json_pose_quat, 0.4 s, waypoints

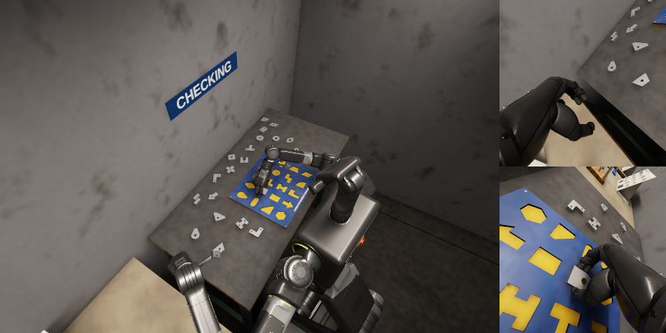R 430 -134 882, 2 0 -100, -14 99 0, 36, tips 15 20 124, 24 70 125, 6 71 126, -10 43 56, -22 42 51. L 331 420 1067, 0 0 -100, -98 18 0, 44, tips 15 -17 124, 24 -76 125, 7 -76 125, -10 -40 66, -21 -39 59. Base. Camera -86 518 2050, 44 -48 -76, -75 -66 -3
{"right": {"position": [0.430, -0.134, 0.882], "rotation": [0.008, -0.068, 0.998, 0.002], "gripper": 0.036, "thumb": [0.015, 0.020, 0.124], "index": [0.024, 0.070, 0.125], "middle": [0.006, 0.071, 0.126], "ring": [-0.010, 0.043, 0.056], "little": [-0.022, 0.042, 0.051]}, "left": {"position": [0.331, 0.420, 1.067], "rotation": [0.001, 0.641, -0.768, 0.001], "gripper": 0.044, "thumb": [0.015, -0.017, 0.124], "index": [0.024, -0.076, 0.125], "middle": [0.007, -0.076, 0.125], "ring": [-0.010, -0.040, 0.066], "little": [-0.021, -0.039, 0.059]}, "base": [0.000, 0.000, 0.000]}

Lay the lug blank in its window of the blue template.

{"right": {"position": [0.441, -0.124, 0.907], "rotation": [0.007, -0.068, 0.998, 0.001], "gripper": 0.051, "thumb": [0.015, 0.013, 0.124], "index": [0.024, 0.080, 0.125], "middle": [0.006, 0.080, 0.126], "ring": [-0.010, 0.042, 0.059], "little": [-0.022, 0.041, 0.054]}, "left": {"position": [0.332, 0.420, 1.067], "rotation": [0.002, 0.645, -0.765, -0.003], "gripper": 0.043}}
